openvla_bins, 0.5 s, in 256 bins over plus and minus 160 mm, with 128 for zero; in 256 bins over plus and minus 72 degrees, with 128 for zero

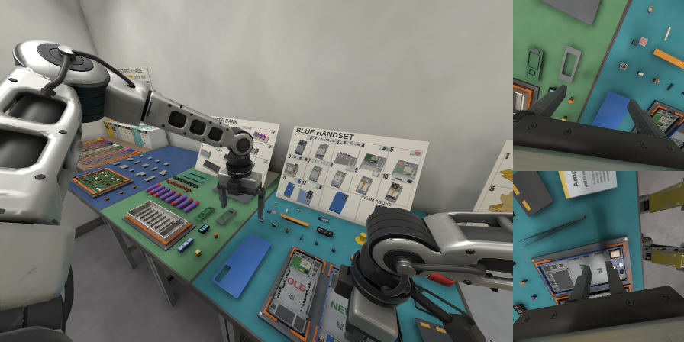R 171 269 302, 0 89 45, -52 39 -76, 27. L -45 113 515, 0 89 46, 93 17 -32, 110. Base. Camera 421, 0 -89 -46

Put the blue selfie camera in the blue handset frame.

130 77 216 128 133 131 63 128 128 128 128 128 128 255 128 128 128
